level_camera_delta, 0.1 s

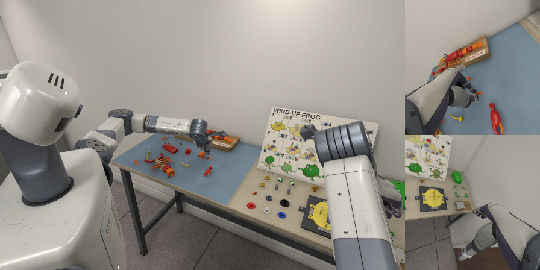R 314 396 364, 0 100 0, 96 0 29, 96, tips 15 -12 123, 21 106 124, 4 106 125, -13 107 122, -28 104 102. L 2 627 948, 1 100 1, -17 1 -99, 0, tips 15 -39 125, 16 -56 126, 6 -43 67, -9 -41 60, -21 -41 54. Base. Camera 685, -2 48 88, 100 3 0

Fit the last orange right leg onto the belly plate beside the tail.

R500500500 L432501503500473501501t501492498i501508498m500500500r500500500l500500500 B500500500
